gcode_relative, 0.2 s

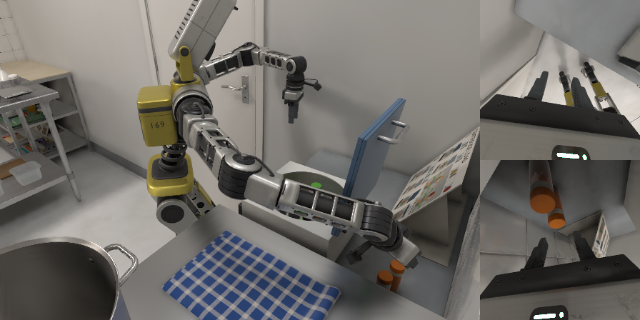R 494 -620 124, 62 18 -77, -27 96 0, 50. L 450 40 216, 0 0 -100, -59 -81 0, 46. Base. Camera 21 -1068 714, 16 85 -51, 98 -20 -3

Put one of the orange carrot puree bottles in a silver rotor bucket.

T1 G91 G1 X-0.2 Y0.7 Z-15.3
